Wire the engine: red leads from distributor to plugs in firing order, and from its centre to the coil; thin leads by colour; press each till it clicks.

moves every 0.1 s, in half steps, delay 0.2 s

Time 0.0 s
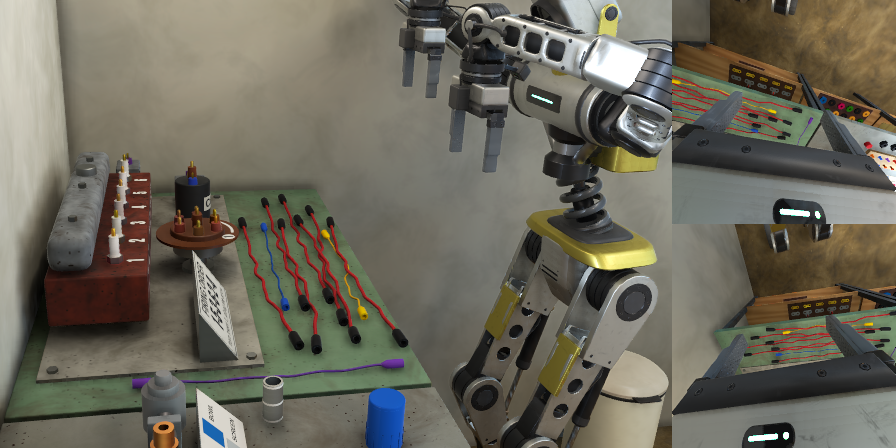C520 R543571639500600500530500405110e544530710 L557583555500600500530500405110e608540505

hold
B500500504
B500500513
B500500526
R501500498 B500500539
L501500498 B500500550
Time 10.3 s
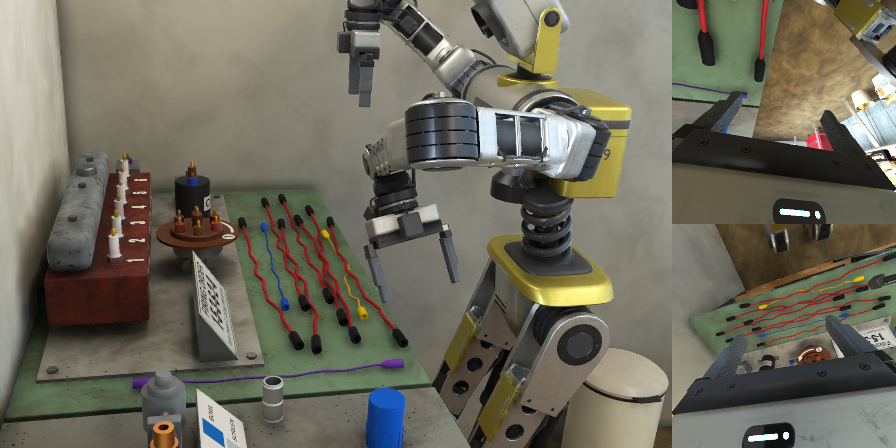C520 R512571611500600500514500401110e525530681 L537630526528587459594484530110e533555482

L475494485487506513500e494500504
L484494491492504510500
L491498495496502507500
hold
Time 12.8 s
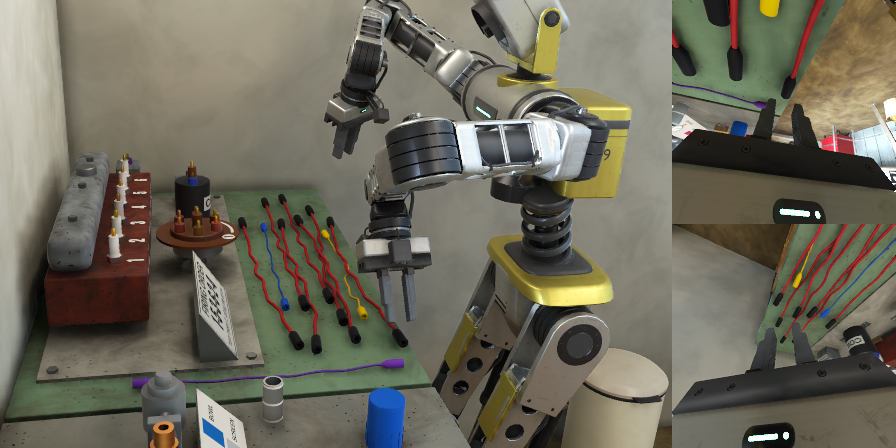C520 R505606635485594531430512430023e525539687 L530641521514584447597500525024e528563486

R491558533509534511500
R492558531509532511500
R492560529509532511500e479544499
R493560527509534511500e479548499
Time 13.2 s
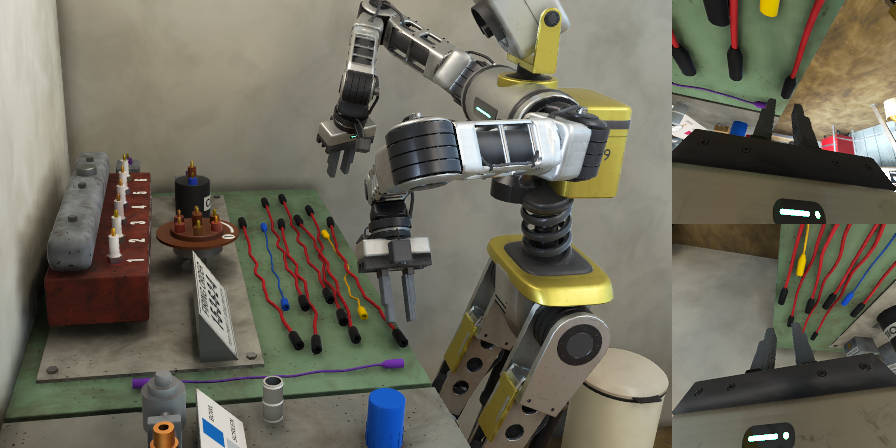C520 R503618642487590541414510450023e521543686 L530641521514584447597500525024e528563486

R493560527507534511500e482542492
R494556523507530511500e485546495
R496552520508526509500e486548497
R497540516506520506500
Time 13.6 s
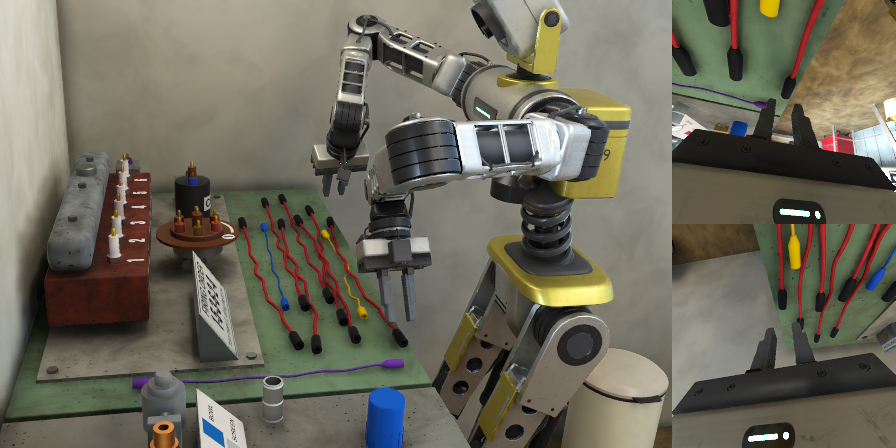C520 R502632648491587549403505474023e517552685 L530641521514584447597500525024e528563486

R497526509503514505500
R499512504
R500504500500502500500
hold
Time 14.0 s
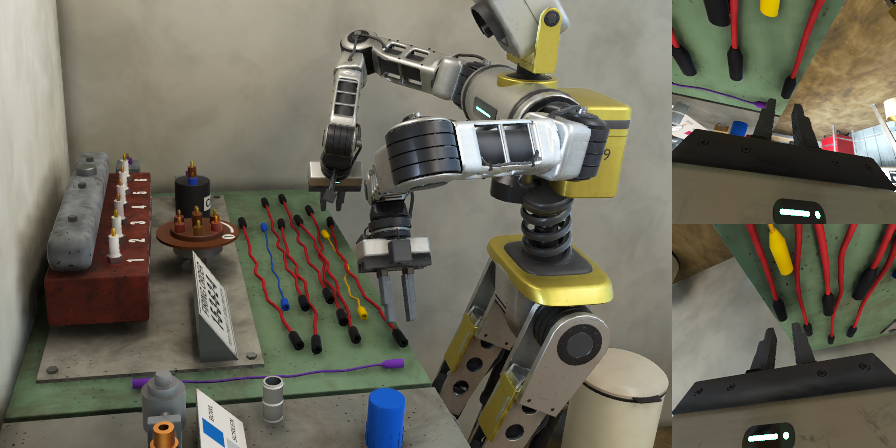C520 R501641652495584554400500490023e515560684 L530641521514584447597500525024e528562486

hold
R503508499 L502510501
R503518499 L501520503
R502528501 L501528503
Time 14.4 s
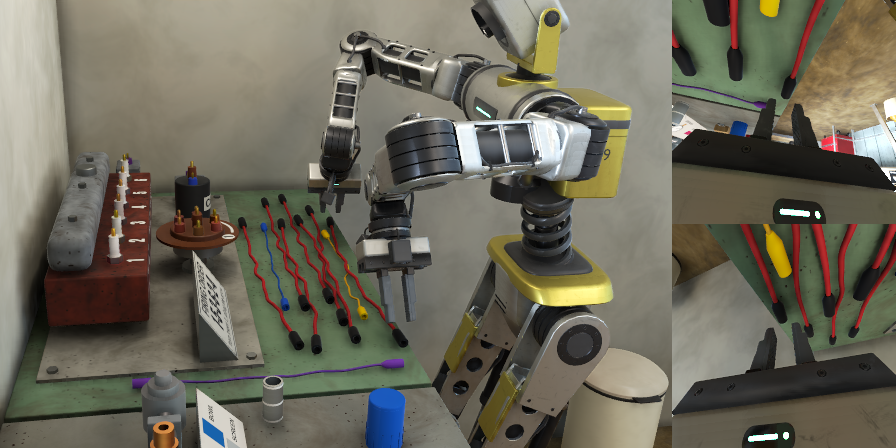C520 R501641652496584554400500491023e514560684 L530641521514584447597500525024e528563486

R502532501e496524499 L502532501500502500500
R502528501e499530502 L503528499
R500518500e501524503 L500518500
R500508500
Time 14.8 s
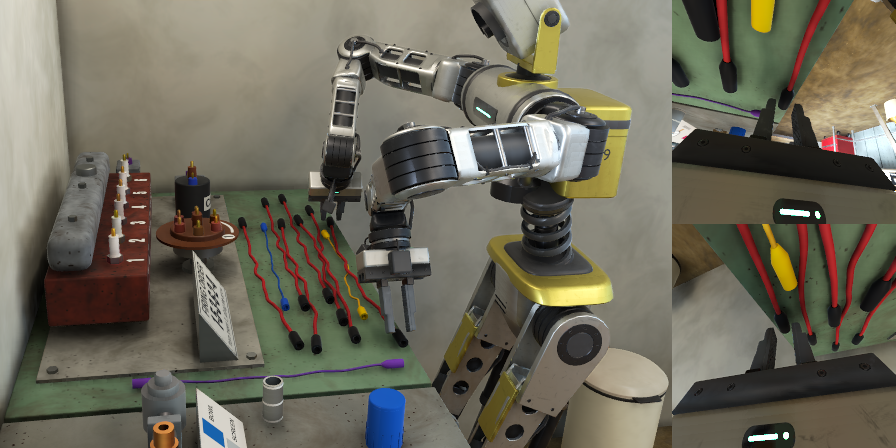C520 R501647652496584554400500491023e513563683 L530647522514584447597500525024e527566488

L500502500
hold
hold
R500500500500500500477 L500500500500500500476
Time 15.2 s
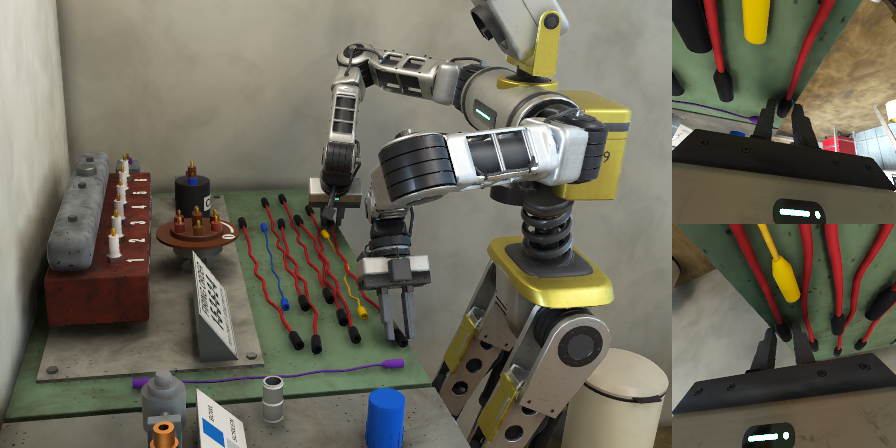C520 R501649652495584554400500491023e513566683 L530649522513584447597500524024e527568488

hold
hold
hold
hold
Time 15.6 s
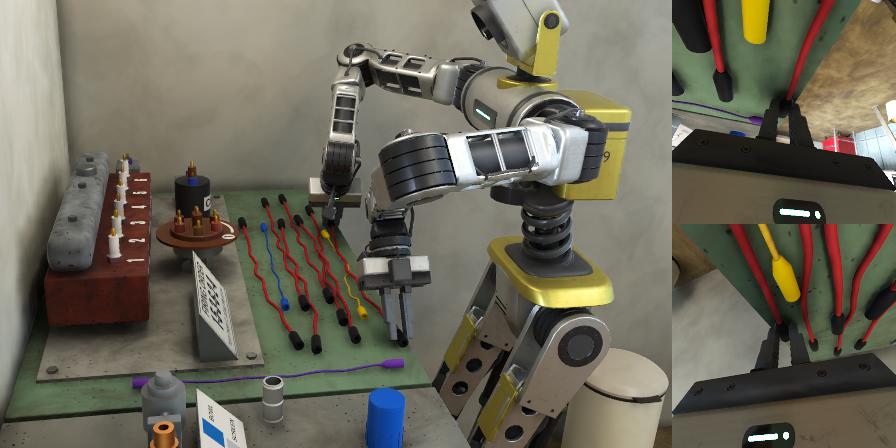C520 R501649652495584554400500491015e514566683 L530649522513584447597500524016e527568488

hold
R498490499 L499490502
R499476497499500502500 L499476504502500501500
R498456493495502503500 L494454504506498502500
R495438490488506504500 L490434505509496505500e520454479
R489424490481508506500 L484420505514494509500e530442466
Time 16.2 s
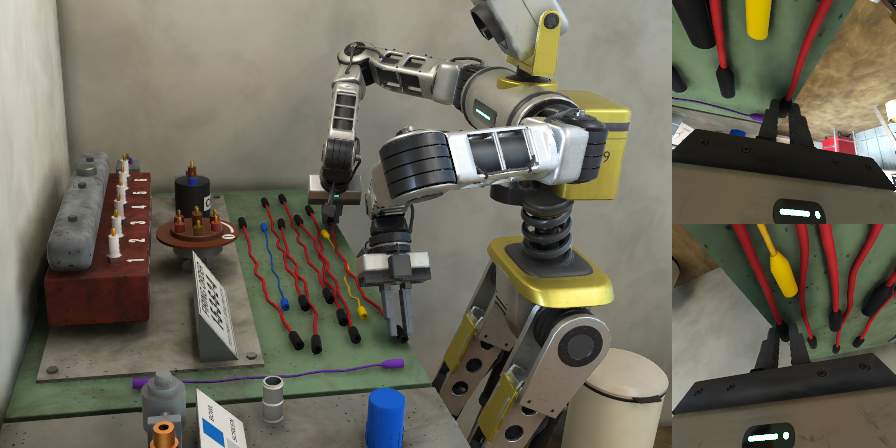C520 R501647652495584554400500491015e514565684 L530647522513584448597500525015e527567487

R483418488476512509500 L475412504519492513500e544444456
R473422485473514510500 L464412501522490516500e554452453
R465428484473514512500 L452418499524490516500e558462452
R455436483471514511500 L440424497526490517500
